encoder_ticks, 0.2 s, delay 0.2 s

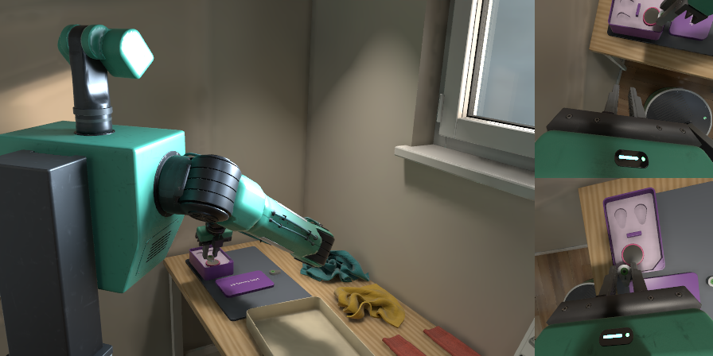R joints 52 25 -74 97 -132 69 22, 593 -10 98, 28 29 -91, 71 -70 -1, 25. L joints 34 41 -53 132 -146 96 23, 476 158 187, 41 -8 -91, -63 -74 -22, 18. Torso joints 734. Base. Camera -774 -633 812, 92 28 -28, 30 -95 2
2639,2334,1207,3147,541,2836,2300,25,2436,2517,1442,3547,385,3141,2310,18,734,0,0,2048

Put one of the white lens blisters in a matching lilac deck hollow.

2689,2183,1211,2914,568,2798,2226,24,2436,2517,1442,3548,385,3141,2310,18,734,0,0,2048
